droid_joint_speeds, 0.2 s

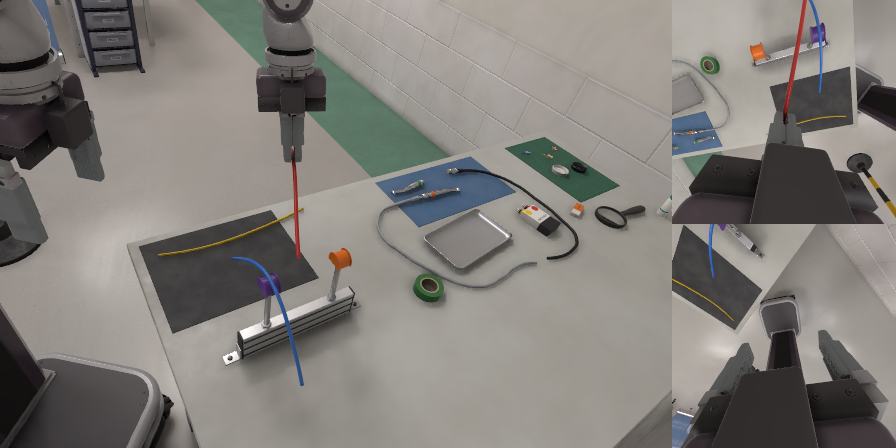R joints -20 12 7 127 0 34 20, 339 -86 1210, 0 0 -100, 0 -100 0, 94. L joints -1 39 7 90 11 37 -83, 541 157 1161, 12 -11 -99, -96 -26 -9, 5. Torso joints 921. Camera 628 -399 1535, 0 74 -67, 98 13 15

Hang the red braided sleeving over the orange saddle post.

[0.00, 0.00, 0.00, 0.00, 0.00, 0.00, 0.00, 0.00, -0.10, 0.26, -0.08, -0.32, 0.06, 0.03, 0.73, 1.00, 0.000]
